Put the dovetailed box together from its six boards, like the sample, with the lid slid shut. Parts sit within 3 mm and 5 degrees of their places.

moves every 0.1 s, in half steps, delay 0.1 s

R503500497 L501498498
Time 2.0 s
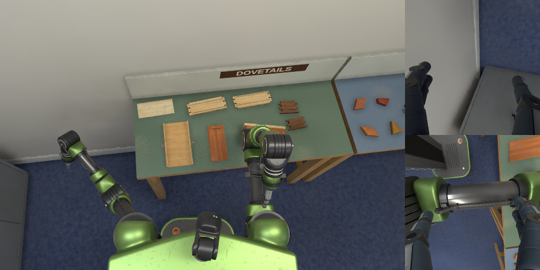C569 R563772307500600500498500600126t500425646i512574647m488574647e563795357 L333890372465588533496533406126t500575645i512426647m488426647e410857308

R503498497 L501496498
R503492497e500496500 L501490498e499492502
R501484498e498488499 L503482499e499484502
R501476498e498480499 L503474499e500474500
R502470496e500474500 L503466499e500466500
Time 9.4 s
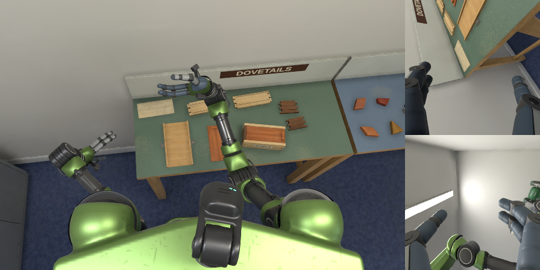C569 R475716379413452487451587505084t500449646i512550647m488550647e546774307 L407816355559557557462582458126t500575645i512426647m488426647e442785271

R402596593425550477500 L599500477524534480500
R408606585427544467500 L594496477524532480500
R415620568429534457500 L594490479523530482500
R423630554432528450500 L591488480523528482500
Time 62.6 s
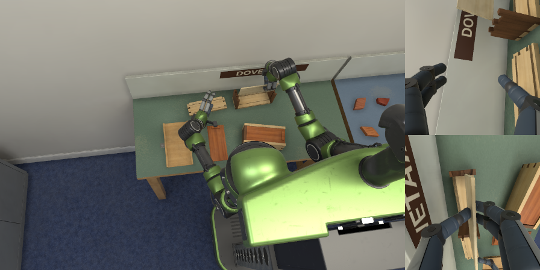C569 R585812434501600495521495402000t500491644i512507646m488506646e625776344 L519820418543507590505599489084t500551645i512450646m488450647e534786294

L506510511514548558500
L506508511513548557500
L508508512513548557500
L508510512511548557500
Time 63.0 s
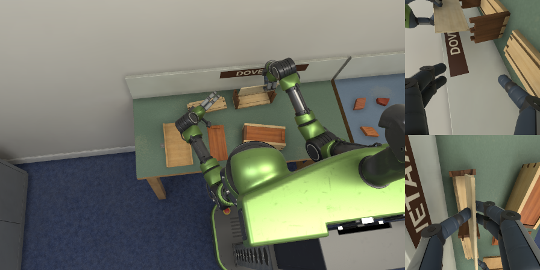C569 R585812434501600495521495402000t500491644i512507646m488506646e625776344 L520823420562518576468595503084t500551645i512450646m488450647e530786301

L508510512511548557500
Rt500526484i500474484m500475485 L507508514509548556500
L510508513509550556500
L510508513507550555500
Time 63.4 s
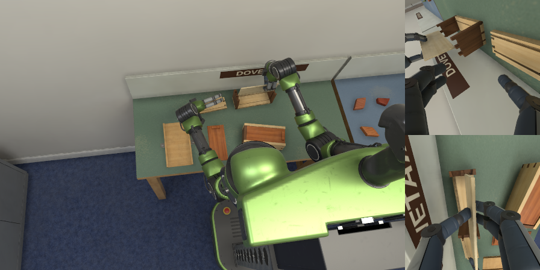C569 R585812434501600495521495402000t500491644i512507646m488506646e625776344 L522826422573541555439575526084t500551645i512450646m488450647e527785308

L510510513507550555500
L510510513506550557500
L512510514504552556500
L512512512503552555500
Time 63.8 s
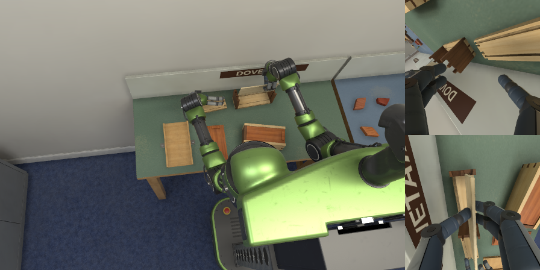C569 R585812434501600495521495402000t500491644i512507646m488506646e625776344 L523828424569564534429550550084t500551645i512450646m488450647e527783315

L512512512503552555500
L512514512503552555500
L514514513502552557500
L514516513500552556500
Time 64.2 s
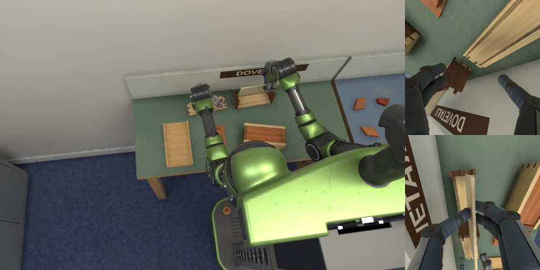C569 R585812434501600495521495402000t500491644i512507646m488506646e625776344 L525831426551585516437525573084t500551645i512450646m488450647e528782320

L515520511498550556500
L513522510498550556500
L514522508498546551500
L510518507499538543500
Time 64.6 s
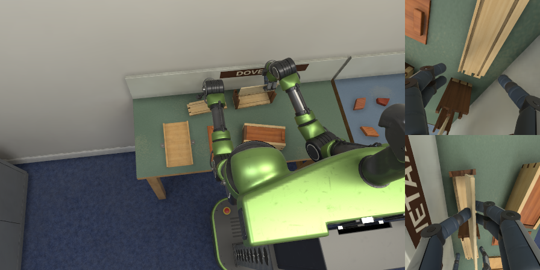C569 R585812434501600495521495402000t500491644i512507646m488506646e625776344 L526835428521598503458506591084t500551645i512450646m488450647e531780324

L507512505498526530500
L504506502499514517500
hold
hold
